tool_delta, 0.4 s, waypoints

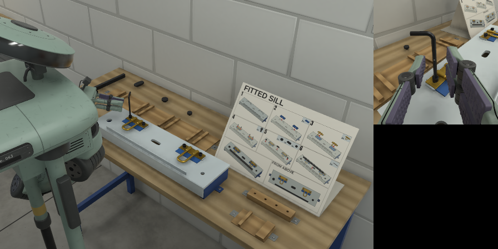R -258 840 1304, 98 20 0, 0 0 -100, 29. Base. Camera 976, 0 59 81, 100 -1 0

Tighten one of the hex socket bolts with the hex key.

R550500480498489514500 B500500500
